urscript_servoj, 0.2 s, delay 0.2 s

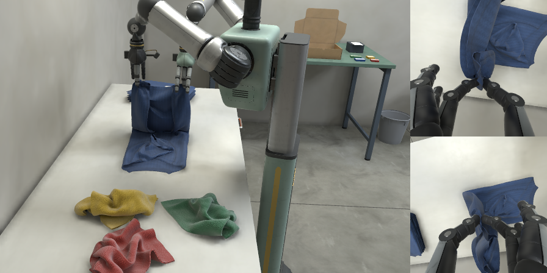R joints 127 39 -105 142 -72 25 95, 343 -151 1072, -1 1 -100, -14 99 1, 0, tips 0 -5 145, 23 78 145, 0 12 144, -23 77 145. L joints 119 -10 -114 71 -72 36 101, 544 -97 1076, 0 0 -100, -36 93 0, 1, tips 0 14 145, 23 -78 145, 0 -4 147, -23 -78 145. Torso joints 756. Base. Camera -194 1539 1625, 23 -88 -41, -96 -27 5
servoj([2.2230, 0.6798, -1.8330, 2.4752, -1.2631, 0.4351, 1.6615]) # right
rq_move(255) # right
set_thumb([0.000, -0.005, 0.145]) # right
set_index([0.023, 0.078, 0.145]) # right
set_middle([0.000, 0.012, 0.144]) # right
set_ring([-0.023, 0.077, 0.145]) # right
servoj([2.0768, -0.1691, -1.9874, 1.2312, -1.2598, 0.6304, 1.7646]) # left
rq_move(254) # left
set_thumb([0.000, 0.014, 0.145]) # left
set_index([0.023, -0.078, 0.145]) # left
set_middle([0.000, -0.004, 0.147]) # left
set_ring([-0.023, -0.078, 0.145]) # left
set_torso([0.756])
set_base([0.000, 0.000, 0.0000])

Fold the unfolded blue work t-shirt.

servoj([2.2237, 0.6818, -1.8327, 2.4766, -1.2627, 0.4352, 1.6606]) # right
set_thumb([0.000, 0.020, 0.129]) # right
set_middle([0.000, -0.023, 0.124]) # right
servoj([2.0776, -0.1704, -1.9878, 1.2299, -1.2607, 0.6315, 1.7637]) # left
rq_move(255) # left
set_thumb([0.000, -0.014, 0.129]) # left
set_middle([0.000, 0.034, 0.118]) # left
set_base([0.000, 0.000, 0.0006])
